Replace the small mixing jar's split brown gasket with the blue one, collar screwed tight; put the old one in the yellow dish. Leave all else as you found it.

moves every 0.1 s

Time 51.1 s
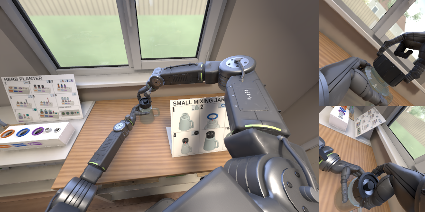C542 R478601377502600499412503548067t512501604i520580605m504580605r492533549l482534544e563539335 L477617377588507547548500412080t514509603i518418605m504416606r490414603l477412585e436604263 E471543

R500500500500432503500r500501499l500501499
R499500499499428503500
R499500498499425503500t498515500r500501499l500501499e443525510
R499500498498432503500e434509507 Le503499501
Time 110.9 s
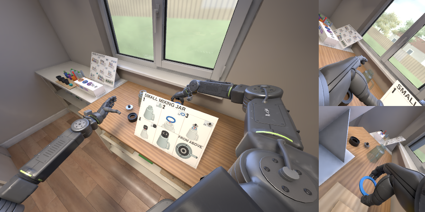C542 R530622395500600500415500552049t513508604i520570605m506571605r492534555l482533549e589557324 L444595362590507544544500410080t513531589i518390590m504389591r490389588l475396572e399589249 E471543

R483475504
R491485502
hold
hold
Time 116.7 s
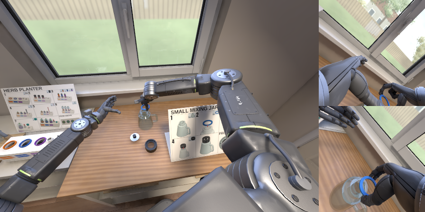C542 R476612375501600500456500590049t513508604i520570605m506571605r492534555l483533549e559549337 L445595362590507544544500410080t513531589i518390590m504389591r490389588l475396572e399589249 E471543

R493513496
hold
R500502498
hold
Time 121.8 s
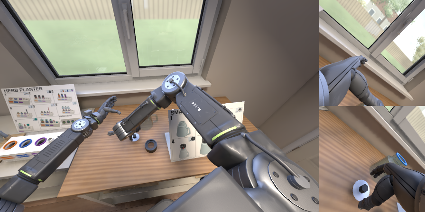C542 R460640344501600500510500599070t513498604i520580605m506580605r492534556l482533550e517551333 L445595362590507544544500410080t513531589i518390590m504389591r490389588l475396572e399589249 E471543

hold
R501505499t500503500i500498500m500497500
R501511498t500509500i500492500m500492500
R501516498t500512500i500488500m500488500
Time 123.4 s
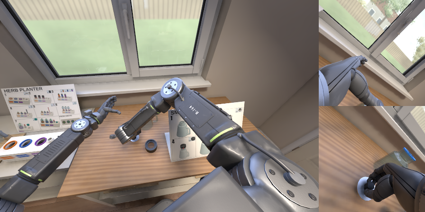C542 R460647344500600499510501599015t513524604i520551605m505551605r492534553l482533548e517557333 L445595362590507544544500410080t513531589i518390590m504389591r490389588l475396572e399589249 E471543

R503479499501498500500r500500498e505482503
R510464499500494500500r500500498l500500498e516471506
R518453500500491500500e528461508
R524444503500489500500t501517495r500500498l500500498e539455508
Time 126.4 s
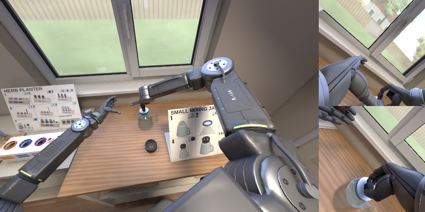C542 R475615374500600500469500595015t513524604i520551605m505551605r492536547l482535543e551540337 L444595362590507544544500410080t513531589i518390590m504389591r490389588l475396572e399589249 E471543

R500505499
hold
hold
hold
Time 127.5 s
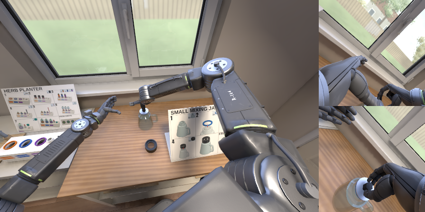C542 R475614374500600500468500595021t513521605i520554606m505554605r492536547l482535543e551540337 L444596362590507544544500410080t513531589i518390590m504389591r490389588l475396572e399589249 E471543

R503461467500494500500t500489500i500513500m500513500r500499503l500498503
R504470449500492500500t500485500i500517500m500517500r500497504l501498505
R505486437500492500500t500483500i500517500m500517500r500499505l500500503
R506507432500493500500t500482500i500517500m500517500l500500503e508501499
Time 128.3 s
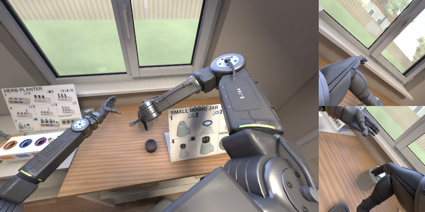C542 R479614342500600501455499590081t513490603i520586605m505589606r492534554l482533549e556538336 L444595362590507544544500410080t513531589i518390590m504389591r490389588l475396572e399589250 E471543

R521560463499495500500l501500501
R523558471499496500500m500501500
R521553478500496500500e509545499
R516543486500497500500
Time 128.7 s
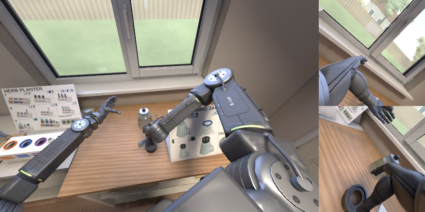C542 R485633332500600500451500587081t513490603i520585605m505590605r492534555l482533550e557551337 L444596362590507544544500410080t513531589i518390590m504389591r490389588l475396572e399589249 E471543

R510532492
R505519496
hold
hold
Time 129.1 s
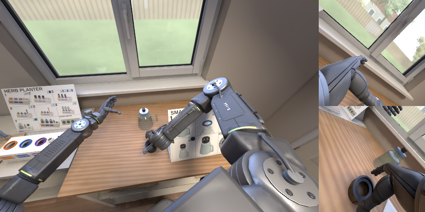C542 R488642330500600500450500587081t513490603i520585605m505590605r492534555l482533550e559558337 L444596362590507544544500410080t513531589i518390590m504389591r490389588l475396572e399590249 E471543

hold
R500500499
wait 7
R499506499t500502501i500501500m500497500e500509499
R499513499e501516498
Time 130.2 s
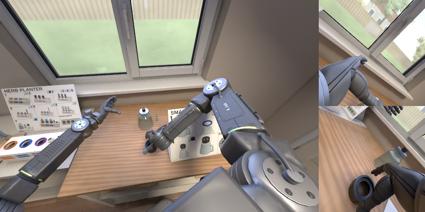C542 R487643330500600500450500586081t513490603i520586605m505589605r492534555l482533550e559559337 L444596362590507544544500410080t513531589i518390590m504389591r490389588l475396572e399590249 E471543

R499516499e501520497
R500515499e500515498
R500510499
hold
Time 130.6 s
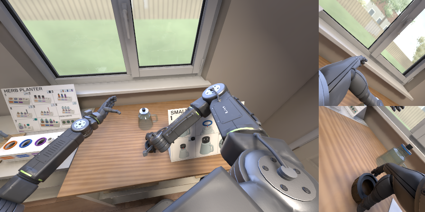C542 R487647330500600500450500587081t513492604i520587605m505587605r492534555l482533550e559564336 L444595362590507544544500410080t513531589i518390590m504389591r490389588l475396572e399589249 E471543

hold
hold
hold
Rt500505501i500495500m500495500 L505507500
R501499499t500510501i500490500m500489500 L510517501500499500500
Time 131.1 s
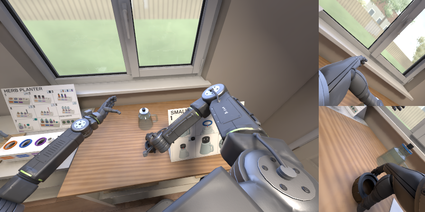C542 R487648330500600500450500586080t513493604i520585606m505586605r492534555l482533550e559564336 L445596362590507544544500410080t513531589i518390590m504389591r490389588l475396572e399590250 E471543

Rt500503501i500500501m500499500 L518532502500498500500
Rt500506502i500501501m500500501r500500499l500500499 L523543504500496500500
R500499499t500510502i499497501m500498500r500500497l500500498 L528552505500496500500
Rt500511502m500495500 L529555505500496500500
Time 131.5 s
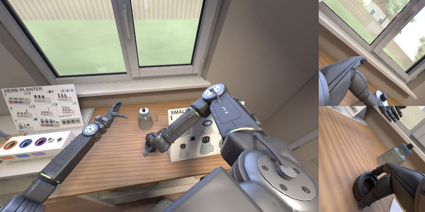C542 R487648330500600500450500586072t512499606i520583606m505582606r492534554l482533549e559564336 L451608364588507546546500411080t513531589i518390590m504389591r490389588l475396572e409600250 E471543

Ri500494501l500500498 L528552504500496500500
R500498499500499500500t501510501r499500498l500500498 L525546503500496500500
R500489499500498500500r499500498 L520536503
R500477499500495500500t501511501r500500498l500500498 L515526502
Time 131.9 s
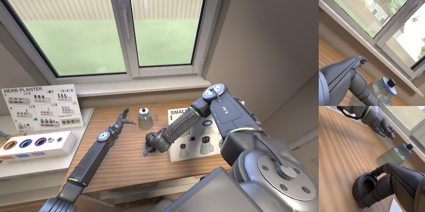C542 R487647330500600500449500586070t512499606i520581607m505580606r491534551l482533546e559564336 L459623366587507549550500413080t513531589i518390590m504389591r490389588l474396572e425610251 E471543

R499460498500490500500r500500498 L509515500
R498446498500484500500e527470496
R496436497500479500500r500501498l500501498 L501501498500499500500
R494432496500476500500
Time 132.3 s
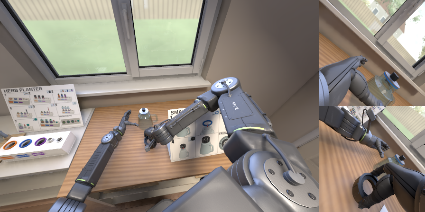C542 R487632330500600500437500578069t512499605i520581607m505580606r492534549l482534545e566555335 L461627366586507550550500414080t513531589i518390590m504389591r490389588l475396572e430612251 E471543

R491431495500475500500
R489432495500475500500e518456491
R487433496500475500500i499497500r500501499l500501499e512457490 Le498497502
R485435498500475500500e507458490
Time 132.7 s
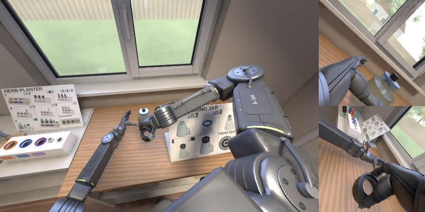C542 R484611329500600500418500558069t512499605i520581607m505580606r492535548l482535543e573542332 L461627366586507550551500414080t513531589i518390590m504389591r490389588l475396572e430612251 E471543

R482436501500475500500
R480438505500475500500
R478442512500475500500 L500499499
R477447521500475501500
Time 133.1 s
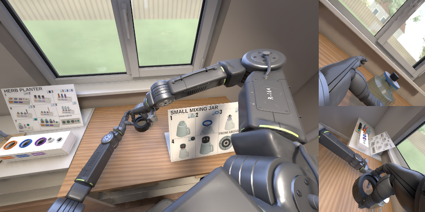C542 R478591331501600500406501533069t512499605i520581607m505580606r492536547l481535543e573531329 L461627366586507551551500414080t513531589i518390590m504389591r490389588l475396572e429611251 E471543

R479459534500475501500
R482473545499475501500
R488490553499475501500
R493504556500475501500
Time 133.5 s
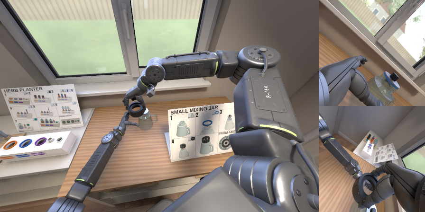C542 R472581344501600499400501506069t512499605i520581607m505580606r492536547l481535543e568531331 L461627366586507551551500414080t513531589i518390590m504389591r490389588l475396572e429611252 E471543

R499516556500475501500
R503525555501475501500e472531514
R506534551501475501500e468531513
R506540547501475501500e464533511
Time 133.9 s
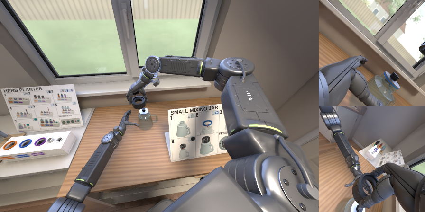C542 R472588362500600499402500479069t512499605i520581607m505580606r492536547l481535543e560540335 L461627366586507551551500414080t513531589i518390590m504389591r490389588l475396572e429611251 E471543

R506543537501477501500e464532509
R505542528501480501500e465530507
R504536516501485500500e473524504
R503528508501490500500e481517502
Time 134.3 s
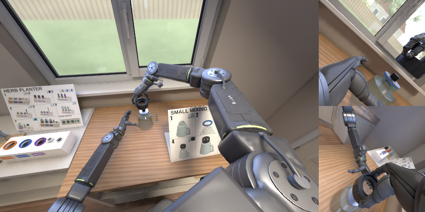C542 R474601373500600499410499457069t512499605i520581607m505580606r492536547l481535543e550550338 L461627366586507551551500414080t513531589i518390590m504389591r490389588l475396572e429611251 E471543

R501517502501494500500
hold
R500502498
hold
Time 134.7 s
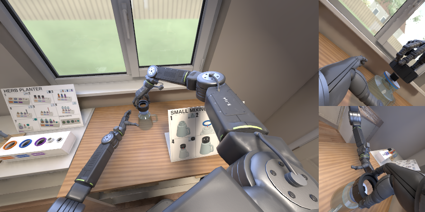C542 R475606374499600499412499452069t512499605i520581607m505580606r492536547l481535543e547552338 L461627366586507551551500414080t513531589i518390590m504389591r490389588l475396572e429611251 E471543

R500499498
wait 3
R499498498
hold
hold
Rt501512501m500497500
hold
hold
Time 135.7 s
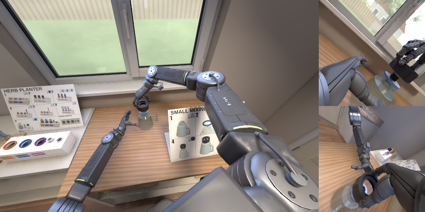C542 R474606374500600499412499452069t513499605i520582607m505580606r492536547l481535543e547552338 L461627366586507551551500414080t513531589i518390590m504389591r490389588l475396572e429611251 E471543

L508502504
L517505509
L528509515
L533511517e536489526
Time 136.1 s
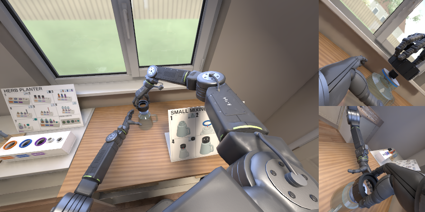C542 R474606374500600499412499452069t513500605i520582607m505580606r492536547l481535543e547552338 L467629370586507550551500414080t513531589i518390590m504389591r490389588l475396572e435611254 E471543

L532510516e532486526
L525507513e525485523
L515504507499499501500e516489515
Le508493509
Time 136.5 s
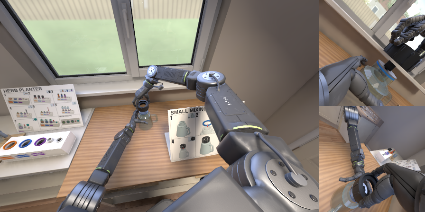C542 R474606374500600499412499452069t513500606i520582607m505580606r492536547l481535543e547552338 L474632374586507551551500414080t513531589i518390590m504389591r490389588l475396572e443607261 E471543

hold
hold
L500499498
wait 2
Rt500510501i500496500m500496500
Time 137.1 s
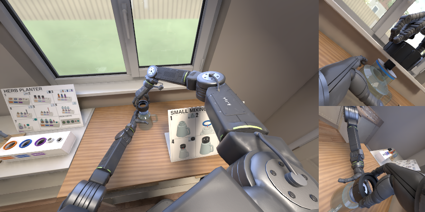C542 R474606374500600499412499452069t513500606i520582607m505580606r492536547l481535543e547552338 L475632374586508551551500414080t513531589i518390590m504389591r490389588l475396572e444607262 E471543

hold
L499498497
hold
hold
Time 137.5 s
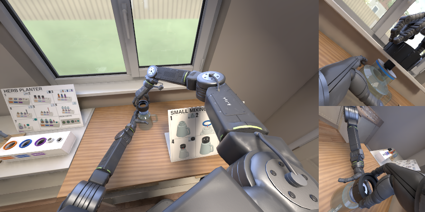C542 R474606374500600499412499452069t512499605i520582607m505580606r492536547l481535543e547552338 L475632374586508551551500414080t513531589i518390590m504389591r490389588l475396572e443607261 E471543

hold
L500499498
hold
Lt500495505i500505504m499506505r500505505l502506506
L500499498501501499500t500490509i500511509m499511509r500511509l502511510
Lt500489509i500511509m500512509r500512509l501511510
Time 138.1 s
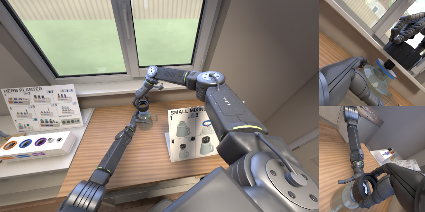C542 R474606374500600499412499452069t512499605i520582607m505580606r492536547l481535543e547552338 L475632374586507551551500414080t512524595i518397596m503397597r490397594l477406581e444607261 E471543

Lt500492505i500512508m500512508r500513508l500510507
Lt500495503i500513508m500512507r500512507l500504503
L501498499t500496502i500514506m500512505r500512504e498497503
Lt500494503i500512503m500512502r500511502l499500500e497497503
